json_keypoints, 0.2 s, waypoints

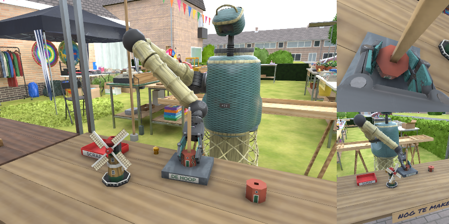R 737 -55 65, 79 6 -61, 7 -100 0, 57. Camera 1470 169 437, -89 -37 -25, -38 92 -2
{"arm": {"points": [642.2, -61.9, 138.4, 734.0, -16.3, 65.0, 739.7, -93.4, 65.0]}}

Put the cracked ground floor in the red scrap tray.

{"arm": {"points": [642.2, -62.1, 159.9, 734.7, -22.3, 86.7, 739.5, -88.0, 86.7]}}
